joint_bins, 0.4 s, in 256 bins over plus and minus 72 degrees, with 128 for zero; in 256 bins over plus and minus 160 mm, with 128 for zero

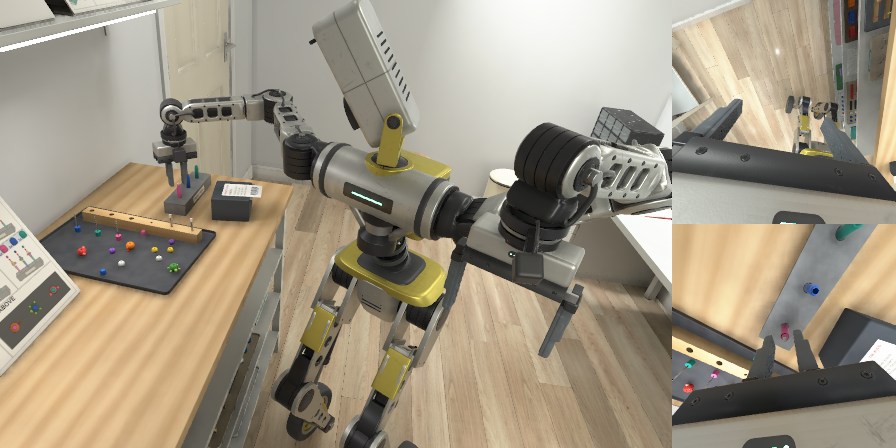R joints 83 131 -89 95 -86 86 -107, 91 -647 96, 0 0 -100, -95 32 0, 27. L joints -15 133 35 86 132 -104 21, 384 348 374, 0 0 -100, 0 -100 0, 110. Torso joints 348. Base. Camera 859 404 742, -72 -46 -52, -58 81 10

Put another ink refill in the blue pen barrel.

125 128 137 131 131 134 131 63 128 128 128 128 128 128 128 255 128 128 128 128
